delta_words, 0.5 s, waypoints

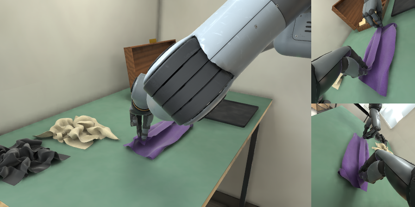R 100 392 979, 0 100 -2, -74 -1 -67, 0, tips 16 39 123, 23 47 124, 6 48 124, -14 43 56. L -24 393 780, -1 100 5, 22 5 -97, 0, tips 16 -38 125, 24 -51 125, 6 -50 126, -14 -43 56. Base. Camera 1224, 1 34 94, 100 -4 0

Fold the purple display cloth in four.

R right 0 open 1t504526488i499487494m500488493r500500500 L right 0 open 1t505465484i498517493m500516490r500501501 B500500500
